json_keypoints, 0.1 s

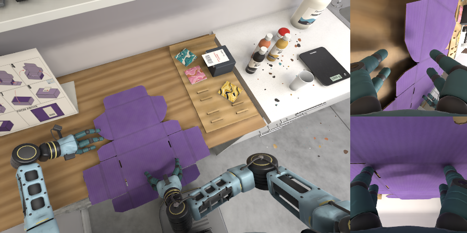R 343 86 922, 66 7 -74, -11 99 0, 112, tips 18 -66 131, 19 66 131, -19 66 131, -19 -66 131. L 541 326 952, 24 -70 -67, 5 -68 73, 69, tips 19 43 131, 19 -42 131, -19 -42 131, -19 42 131. Base. Camera 272 66 1638, 37 -12 -92, -28 -96 1
{"right": {"points": [263.1, 77.1, 1011.1, 350.1, 20.6, 921.7, 335.3, 151.4, 921.7], "thumb": [18.0, -66.1, 131.0], "index": [18.6, 66.1, 131.1], "middle": [-18.6, 66.0, 131.1], "ring": [-18.6, -66.0, 131.1]}, "left": {"points": [511.8, 410.4, 1032.3, 542.5, 295.8, 984.4, 538.5, 356.1, 919.5], "thumb": [18.6, 42.6, 131.3], "index": [18.6, -42.4, 131.0], "middle": [-18.6, -42.3, 130.9], "ring": [-18.6, 42.2, 131.0]}, "base": [0.0, 0.0, 0.000]}

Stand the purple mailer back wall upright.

{"right": {"points": [264.2, 76.8, 1007.0, 350.9, 20.6, 917.3, 335.9, 151.5, 917.6], "thumb": [18.4, -66.0, 131.1], "index": [18.6, 65.7, 131.2], "middle": [-18.6, 65.7, 131.2], "ring": [-18.6, -65.7, 131.2]}, "left": {"points": [512.5, 403.0, 1030.0, 543.4, 288.8, 981.9, 539.3, 348.2, 917.9], "thumb": [18.6, 41.6, 131.3], "index": [18.6, -40.4, 131.0], "middle": [-18.6, -40.3, 130.9], "ring": [-18.6, 40.2, 131.0]}, "base": [0.0, 0.2, -0.001]}
